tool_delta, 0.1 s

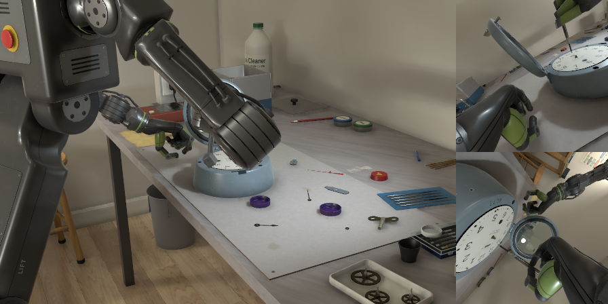R 7 387 1372, 70 20 68, -71 9 70, 0, tips 18 36 107, 19 52 108, 7 45 63, -10 43 56, -22 42 51. L -151 529 1492, 36 93 -8, -88 31 -37, 3, tips 17 -34 107, 18 -60 107, 6 -43 74, -10 -40 66, -21 -39 59. Base. Camera 554, -1 33 94, 100 4 0

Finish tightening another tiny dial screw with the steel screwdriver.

R503502489474498496500t502514493i504485488m500500500r500500499l501499501 L500500500500500500501t500500500i500500500m500500499r500500500l500500500 B500500500
